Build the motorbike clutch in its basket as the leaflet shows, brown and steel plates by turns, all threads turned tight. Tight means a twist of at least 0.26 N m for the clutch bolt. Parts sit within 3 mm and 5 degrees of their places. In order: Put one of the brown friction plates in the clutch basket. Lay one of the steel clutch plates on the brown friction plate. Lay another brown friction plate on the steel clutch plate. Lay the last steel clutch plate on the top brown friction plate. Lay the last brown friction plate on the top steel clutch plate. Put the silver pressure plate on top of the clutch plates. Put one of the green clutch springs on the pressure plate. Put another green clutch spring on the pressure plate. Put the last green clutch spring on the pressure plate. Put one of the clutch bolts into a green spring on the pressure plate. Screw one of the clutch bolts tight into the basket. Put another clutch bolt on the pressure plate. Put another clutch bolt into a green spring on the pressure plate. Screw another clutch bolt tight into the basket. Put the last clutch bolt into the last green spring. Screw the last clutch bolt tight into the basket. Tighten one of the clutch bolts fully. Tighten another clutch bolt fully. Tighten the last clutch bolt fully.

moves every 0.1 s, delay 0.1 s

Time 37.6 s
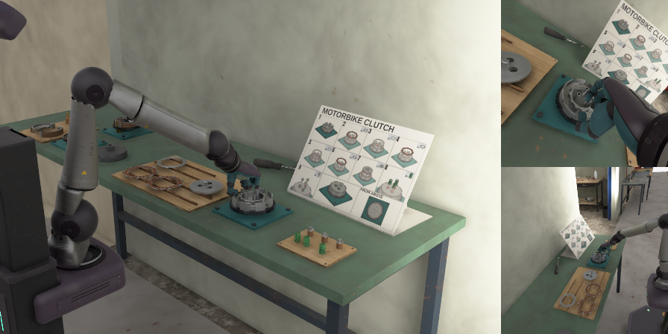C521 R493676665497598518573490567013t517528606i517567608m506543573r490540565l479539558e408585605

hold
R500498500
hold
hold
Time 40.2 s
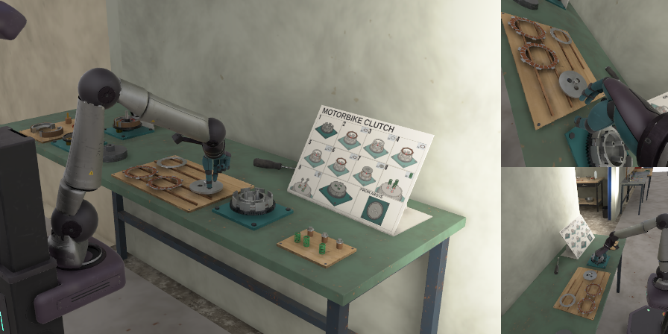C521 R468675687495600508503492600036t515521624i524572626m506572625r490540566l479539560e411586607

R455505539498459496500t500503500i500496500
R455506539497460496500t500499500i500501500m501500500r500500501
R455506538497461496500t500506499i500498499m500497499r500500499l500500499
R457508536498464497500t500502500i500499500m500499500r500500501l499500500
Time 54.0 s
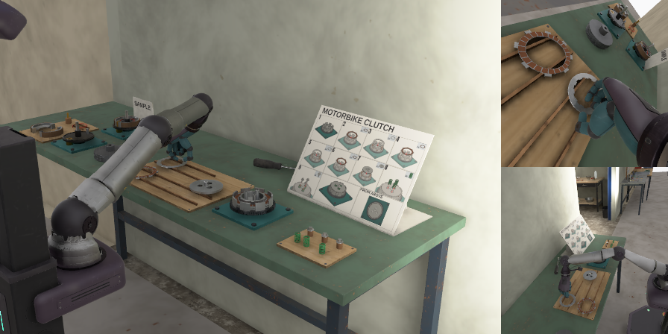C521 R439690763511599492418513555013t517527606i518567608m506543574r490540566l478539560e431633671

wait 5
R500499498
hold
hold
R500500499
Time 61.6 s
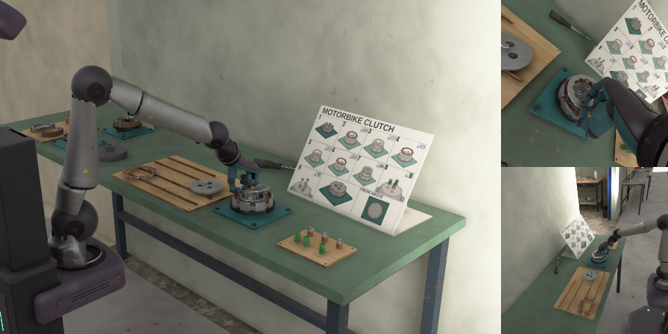C521 R494677665500600500570500571002t517534606i518558608m507544564r490542557l478541552e407585609

R500502499501501501500
R500504499503502502500t500501500i501495497l501499501
R500507499506503504500m500500502r500500501
R500508499508504506500
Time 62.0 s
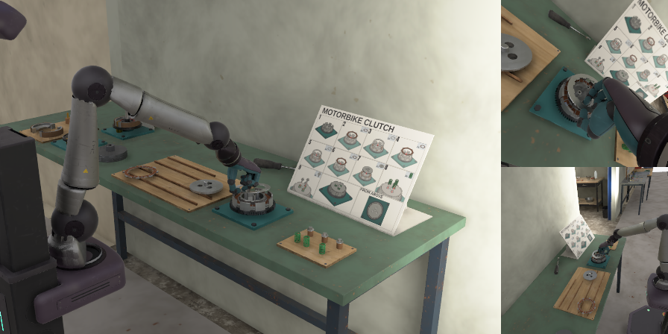C521 R494677665499600502571500570002t517534606i518558608m507544564r490542557l478541552e407585609

R501510499509504506500m500500502r500499502l500499502
R500511500508504505500
R500512500
R500510500503502502500
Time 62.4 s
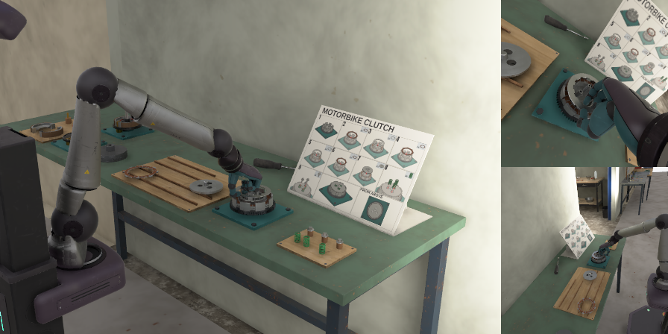C521 R494680665493599511574498567002t517534606i518558608m507544566r490541559l478540554e410585608

R500507500
R501506499
R500504500
R499504500
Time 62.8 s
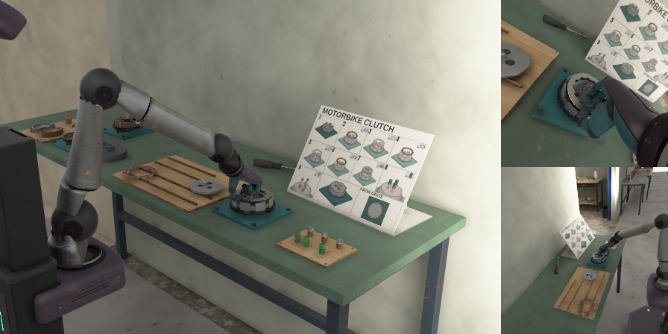C521 R494683665491599513575498566002t517534606i518558608m507544566r490541559l478540554e412586607

R499503500
R500503499
R500503499
R499503499
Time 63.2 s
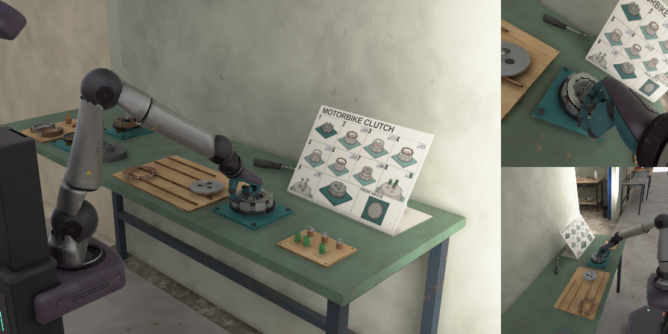C521 R494684665491599513575498566002t517534606i518558608m507544566r490541559l478540554e413586607

hold
hold
hold
R499501499t500501500i501496498m500500501
R498501498i500499499
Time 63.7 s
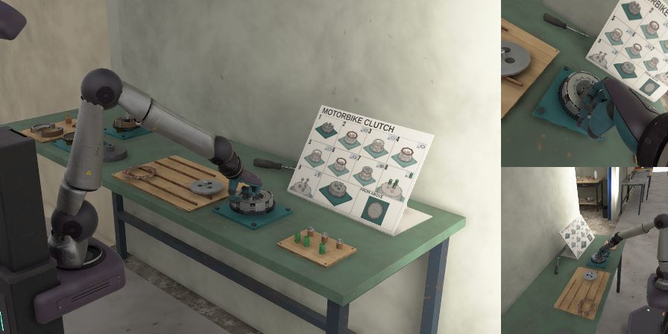C521 R494684665491599513575498566002t517534606i518558608m507544566r490541559l478540554e413586607

Rt500499500i500501500m500500499
R499500498t500496501i499503500m500500499
R500498499t500494501i500505500
R500494499i499508499m500499504r500500502l500500502
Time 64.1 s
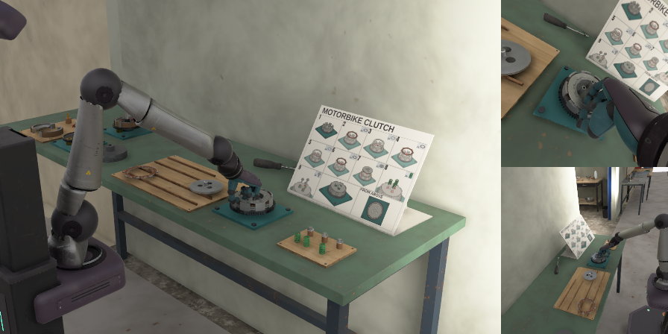C521 R493684665491599513575498566006t517531607i518560608m507544566r490541559l478540554e412586607

R500491500t500497499i499508499m500500506l501499503
R499490500t500499499i499504499m500500506l501498503
Ri500501500m500500504r500500502l501499503
Ri500498500r500500502
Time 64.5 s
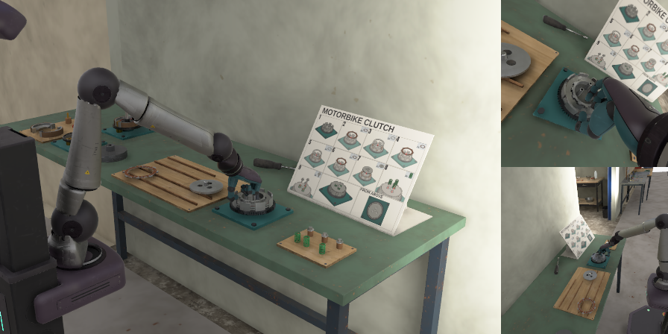C521 R493681665492599513575498566013t517528606i517568607m507544572r490541562l479539557e411586607

R500499500r500500502
Rm500500501r500500502l500500501
Rr500500502
hold
Rr500499501
Rr500499501
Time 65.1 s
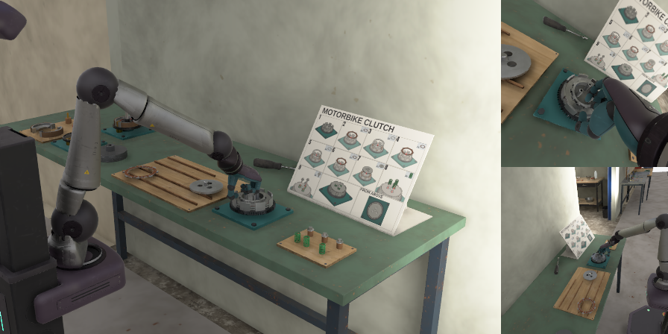C521 R493681665491599513575498566012t517528606i517566607m507543574r490540565l479538559e410585607

R499499500500499500500t500499500i500501500
R497496502500498500500
R490494509500493499500
R478493520500486498500
R464495533499478498500
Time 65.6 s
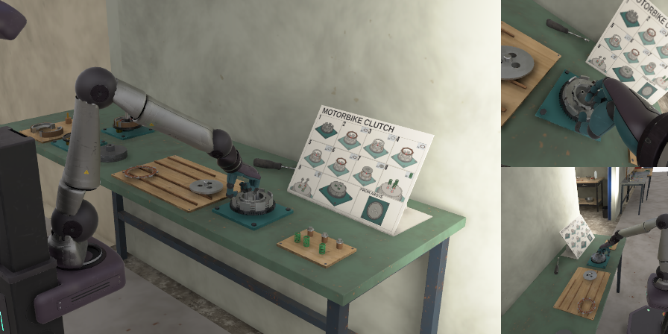C521 R492679666492599512572498569013t517527606i517567607m507543574r490540566l479539559e410585607

R452499544499470497500
R444502551499465497500
R439504555500462496500
R438505556500461496500
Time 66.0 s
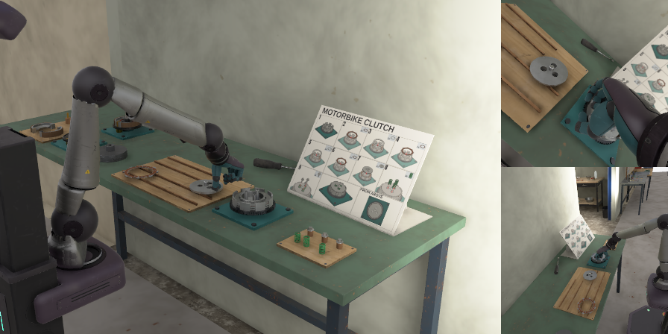C521 R477678680492599508546497589013t517527606i517567607m507543574r490540566l479539559e408585607

R438505556500461496500
R438505556500461496500
R438505556500461497500
R438505556500461497500
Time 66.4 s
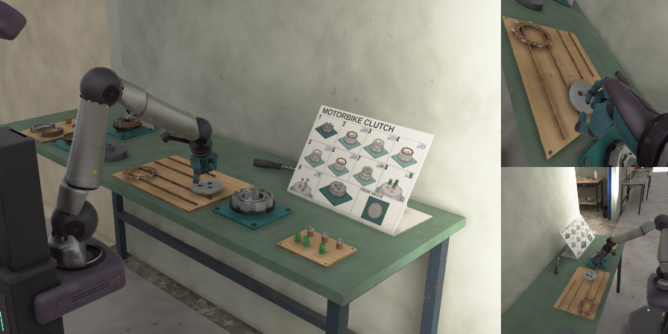C521 R457680698494600504504496600013t517527606i517567607m507543574r490540566l479539559e411586610

R438505556500462497500
R438505556500462496500
R438504556500462496500
R440506553500464496500
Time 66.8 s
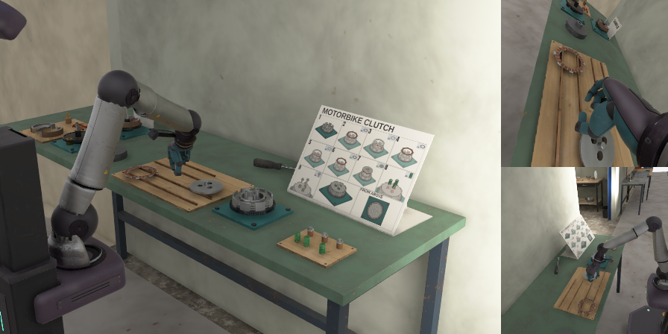C521 R437681716496600501461497592013t517527606i517567607m507543574r490540566l479539559e420590619

R445509548500468497500
R454514540500476498500
R465519531500484499500
R476520521
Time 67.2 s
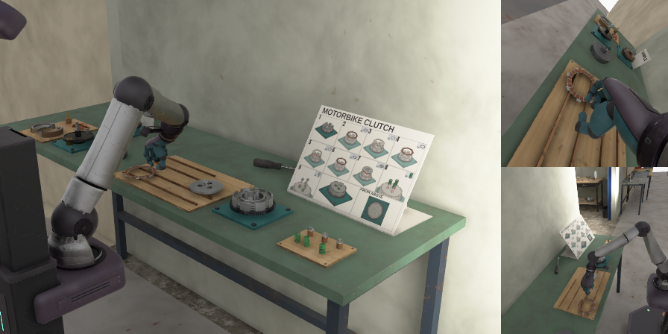C521 R420684732500600500432500573013t517527606i517567607m507543574r490540566l479539559e426596633

R484518513e500509518
R491512508
hold
R498503501
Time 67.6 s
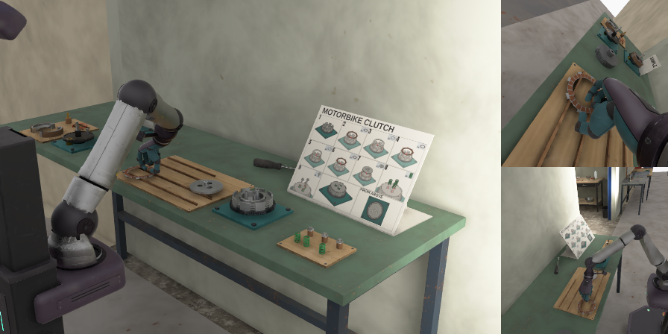C521 R414689736500600500429500570013t517527606i517567607m507543574r490540566l479539559e427600640

hold
hold
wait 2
R501500498
hold
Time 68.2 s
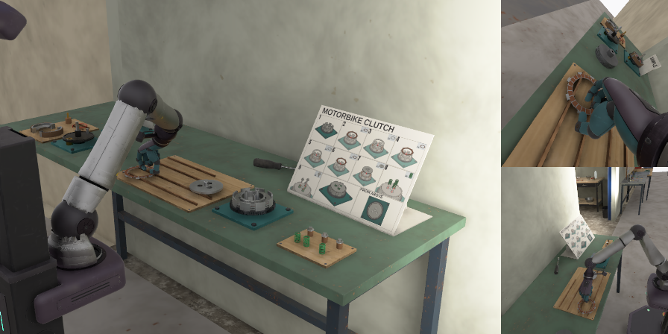C521 R414690737500600500429500570013t517527606i517567607m507543574r490540566l479539559e427601641

hold
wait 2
R501507500
R501512500
R502516500
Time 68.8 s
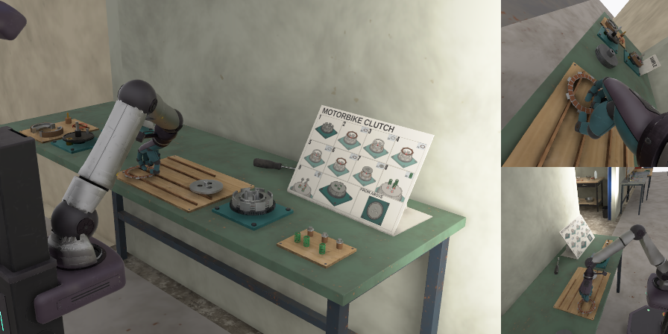C521 R414690736500600500429500570013t517527606i517567607m507543574r490540566l479539559e427600641

R501514499
R501510499
hold
hold
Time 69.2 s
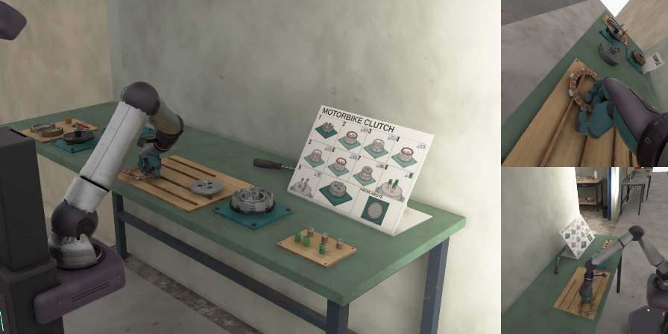C521 R415694737500600500429500570013t517527606i517567607m507543574r490540566l479539559e429602642

Rt500505500i500495500
hold
hold
Ri500495500
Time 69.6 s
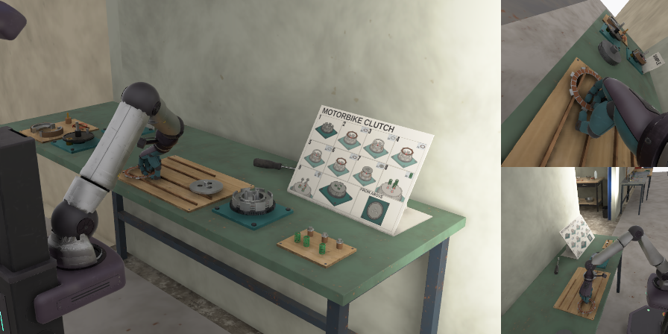C521 R415695737500600500429500570009t517530606i518564608m507543574r490540566l479539559e429602642

Rt500501500
Rt500497500i500499500
Rt500500499i500499499m500500499r500500499
Rt501504498i501497498m500500497r500500497l501501498
Ri501496497
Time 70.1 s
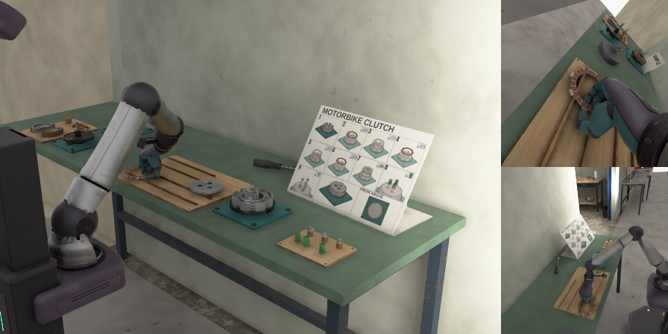C521 R415695737500600500429500570008t517530606i518561608m507543574r490540566l479539559e429602642

Rt501505499i501494498m500500497r500500497l501501497
Rt500504499m500500497r500500497
Rm500500497l500500498
Rt500505498m500500497r500500497l500500498
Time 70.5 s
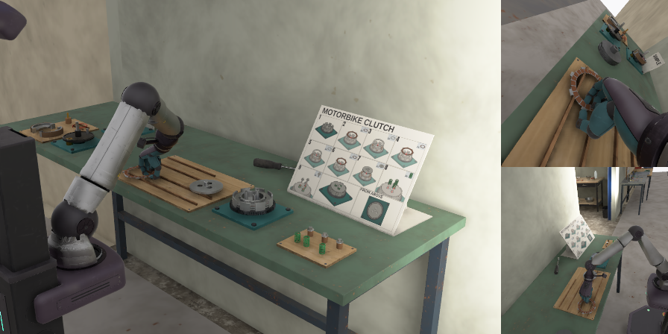C521 R415695737500600500429500570005t518532606i518560608m507544569r490540562l479540556e429602642

Rm500500497l500500498
Rm500500497r500501497l500501498
R500500499
R500499499m500500497r500501498l500501498
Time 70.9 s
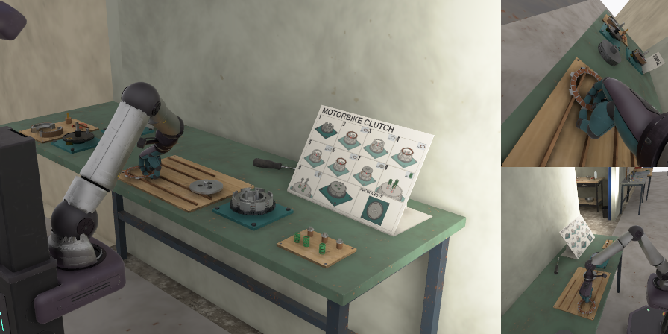C521 R415695737500600500429500570004t518532606i518560608m507544566r490540559l479540553e429602642

R501494498
R502488497m500501498r499501498l500501498
R507481492500502499500
R514475486500505500500
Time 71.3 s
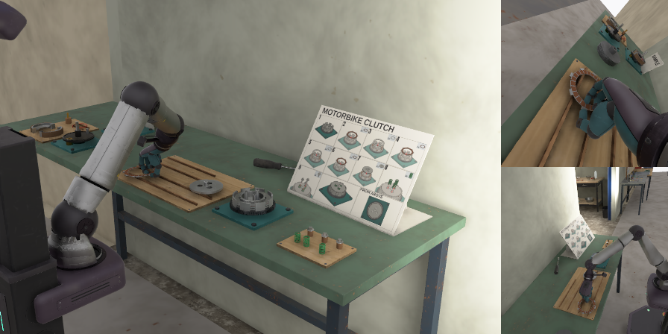C521 R415693736500600500429500571005t518533606i518560608m507544563r490541557l478541551e428602642

R525474476500511500500r500502499
R536478465500519500500
R545483456500527500500
R552488450500533500500
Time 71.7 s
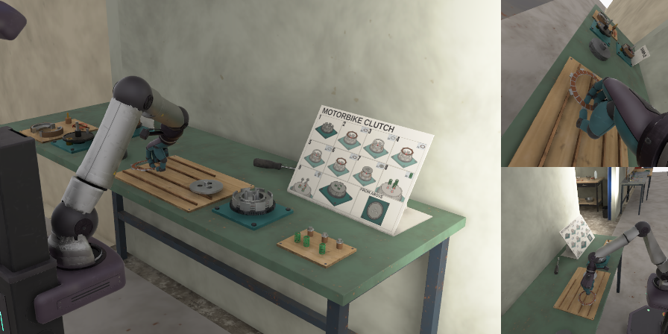C521 R424685729500600500439500580005t518533606i518560608m507544563r490543556l478542551e425596633

R556491447500536500500
R557492445500538500500
R557492444500538500500
R557492444500538500500
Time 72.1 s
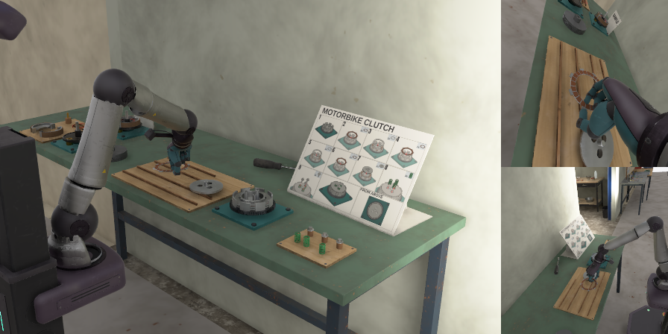C521 R442681712500600500475500597005t518533606i518560608m507544563r490543556l478542551e417589619

R558492445500538500500
R558492445499538500500
R558492445499538500500
R557492445499538500500
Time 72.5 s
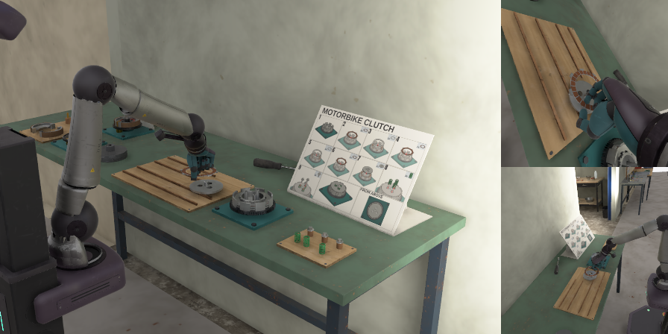C521 R460679694500600500518500598005t518533606i518560608m507544563r490543556l478542551e407585611

R556493446500537500500
R555493448500535499500
R550495452500531499500
R544497458500524499500
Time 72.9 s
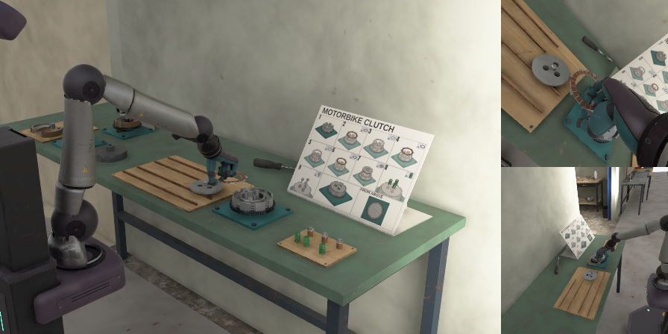C521 R479676677499600501556500583005t518533606i518560608m507544563r490543556l478542551e402584608

R535501466499516499500
R528504474
R520505481
R513505487500501500500
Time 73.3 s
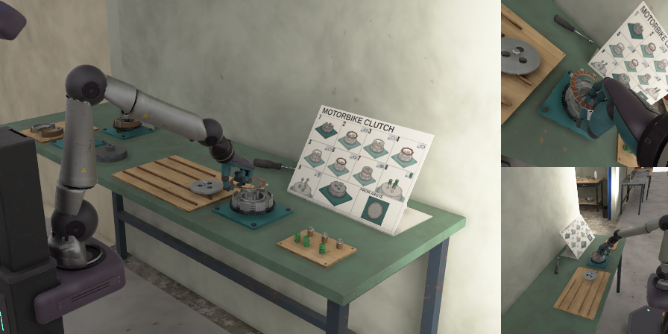C521 R490676667500600500570500572005t518533606i518560608m507544563r490543556l478542551e403584608

R507503492
hold
hold
R500501500
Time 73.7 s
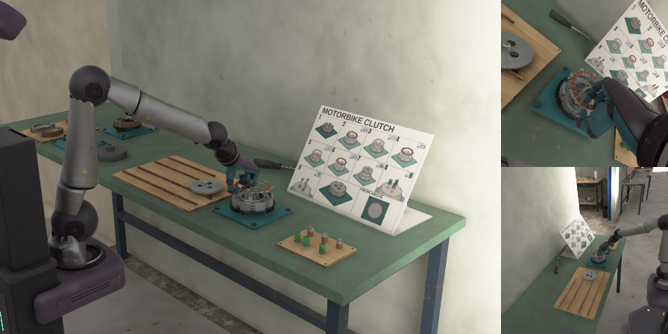C521 R493677664500600500570500571005t518533606i518560608m507544563r490543556l478542551e406585608

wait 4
R499501500
hold
hold
R500506500499500501500
R501512499498500502500
R501517499
R501519499t499503498i501494496
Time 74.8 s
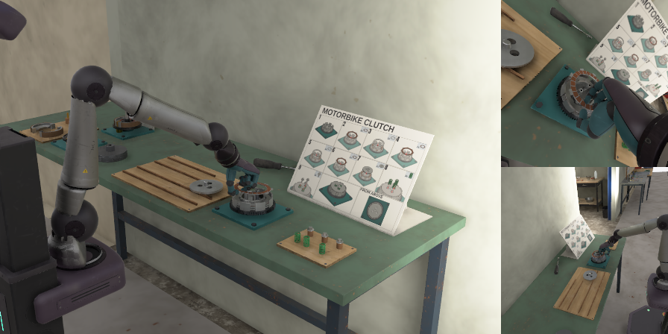C521 R493679664499600499570502571005t518533606i518560608m507544563r490543556l478542551e407585609

R500516499499500501500
R500513499
hold
hold
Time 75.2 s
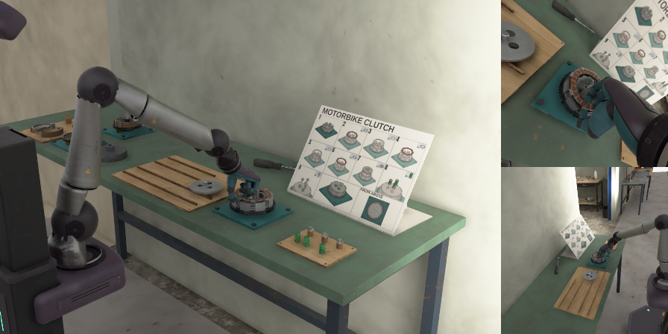C521 R493684664497600498570503571005t517533606i518560607m507544563r490543556l478542551e410586610

hold
Rt500502499i501495498
Rt500501500i500498500
Rt500499500i500501500
